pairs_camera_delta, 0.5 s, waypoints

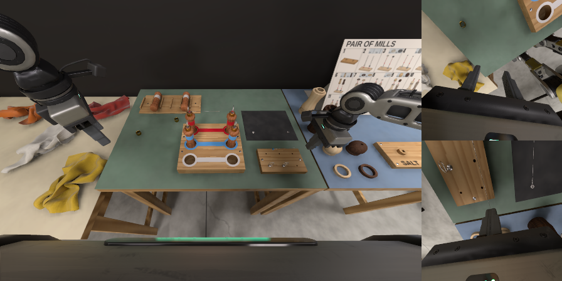R 362 19 509, 0 57 82, -1 -82 57, 0. L -289 -18 368, 0 57 82, 64 63 -44, 50. Base. Head 0 55. Camera 487, 0 -57 -82

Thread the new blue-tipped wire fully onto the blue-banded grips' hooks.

R: position x=+2 y=+20 z=+22 rotation rx=-0.5 ry=+0.0 rz=+0.0 | L: position x=+0 y=+0 z=+0 | base forward=+0 left=+0 turn_left=+0.0
